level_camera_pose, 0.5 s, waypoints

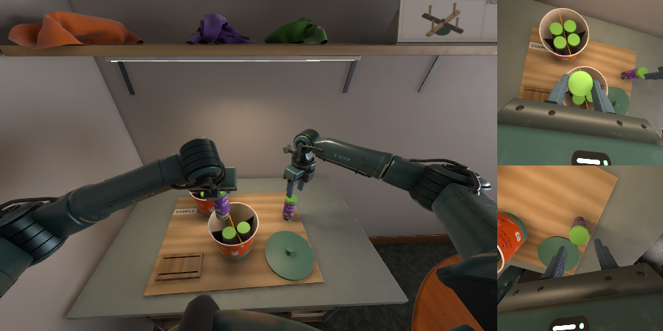R 174 452 453, -1 100 0, 80 1 60, 52. L -85 343 348, -2 85 53, 100 0 4, 43. Base. Camera 628, 0 59 80, 100 0 0
R543613363499600500580501560052 L479586337498585553600500504043 B500500500

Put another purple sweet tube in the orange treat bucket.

R542619364499600500580501560068 L479593337498585553600500504039
